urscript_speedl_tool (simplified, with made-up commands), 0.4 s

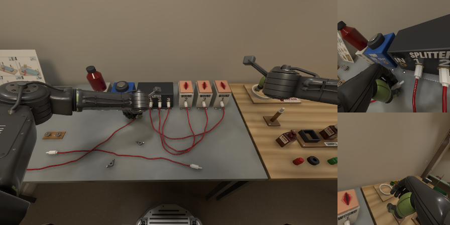R 365 354 436, 9 89 45, 75 -36 56, 24, tips 15 27 124, 21 67 125, 4 67 125, -12 67 121, -27 69 109. L -159 559 451, 6 100 6, 72 0 -70, 13, tips 15 -33 125, 21 -61 126, 4 -60 125, -12 -58 122, -28 -59 109. Base. Head 0 50. Camera 574, 0 77 64, 100 0 0

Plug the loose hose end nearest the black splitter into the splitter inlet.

right: speedl(in_tool([0.000, 0.000, 0.001, 0.00, 0.00, 0.00]), a=5)
right: rq_move(189)
right: set_thumb([0.000, 0.000, 0.000])
right: set_index([0.000, 0.000, 0.000])
right: set_middle([0.000, 0.000, 0.000])
right: set_ring([0.000, 0.000, 0.000])
right: set_little([0.000, 0.000, 0.000])
left: speedl(in_tool([0.000, -0.001, 0.001, 0.00, 0.00, 0.00]), a=5)
left: rq_move(255)
left: set_thumb([0.005, -0.052, -0.020])
left: set_index([-0.002, 0.026, -0.010])
left: set_middle([0.000, 0.008, -0.005])
left: set_ring([0.000, 0.005, 0.000])
left: set_little([0.001, 0.002, 0.000])
set_base([0.000, 0.000, 0.000])
set_head([0.00, 0.00])
